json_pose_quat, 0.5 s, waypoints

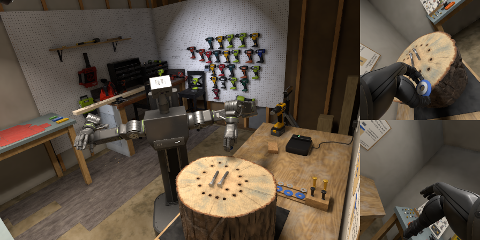R 420 -370 1099, 64 0 -77, 77 0 64, 81, tips 13 -10 103, 18 89 104, 3 90 105, -11 90 102, -24 88 86. L 425 300 1003, -1 0 -100, -90 43 1, 37, tips 13 -13 104, 20 -63 106, 5 -63 105, -8 -35 49, -18 -35 44. Base. Camera 1349 65 1566, -92 2 -38, 7 99 -12
{"right": {"position": [0.420, -0.370, 1.099], "rotation": [0.242, 0.664, 0.665, 0.241], "gripper": 0.081, "thumb": [0.013, -0.010, 0.103], "index": [0.018, 0.089, 0.104], "middle": [0.003, 0.090, 0.105], "ring": [-0.011, 0.090, 0.102], "little": [-0.024, 0.088, 0.086]}, "left": {"position": [0.425, 0.300, 1.003], "rotation": [0.002, 0.534, -0.845, -0.002], "gripper": 0.037, "thumb": [0.013, -0.013, 0.104], "index": [0.020, -0.063, 0.106], "middle": [0.005, -0.063, 0.105], "ring": [-0.008, -0.035, 0.049], "little": [-0.018, -0.035, 0.044]}, "base": [0.000, 0.000, 0.000]}

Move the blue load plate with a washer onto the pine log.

{"right": {"rotation": [0.241, 0.664, 0.665, 0.241]}, "left": {"position": [0.504, 0.191, 0.992], "rotation": [0.000, 0.522, -0.853, -0.001], "gripper": 0.022, "thumb": [0.013, -0.021, 0.104], "index": [0.019, -0.058, 0.105], "middle": [0.005, -0.060, 0.104]}}
